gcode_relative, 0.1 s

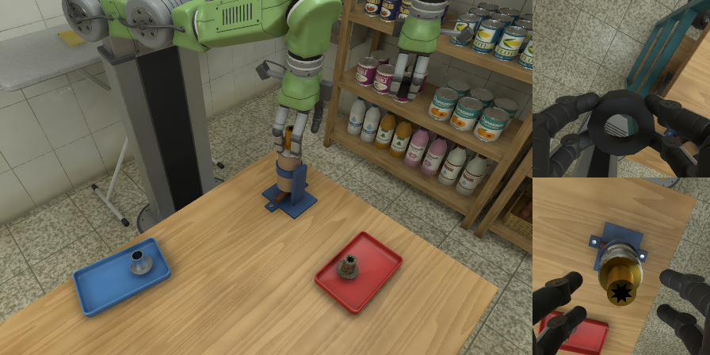R 552 8 181, -3 2 -100, -40 91 3, 69, tips 18 -42 147, 18 43 146, -18 43 146, -18 -43 146. L 604 259 226, 0 0 -100, 52 -86 0, 39, tips 19 27 146, 18 -27 146, -18 -28 146, -18 28 146. Base. Camera 953 -398 625, -55 45 -70, 63 78 0

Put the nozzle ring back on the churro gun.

T1 G91 G1 X-0.8 Y0.0 Z5.5 A0.0 B0.0 C0.0 S70.2
T2 G91 G1 X-1.6 Y-8.3 Z-0.1 A-0.1 B0.1 C-1.0 S23.7
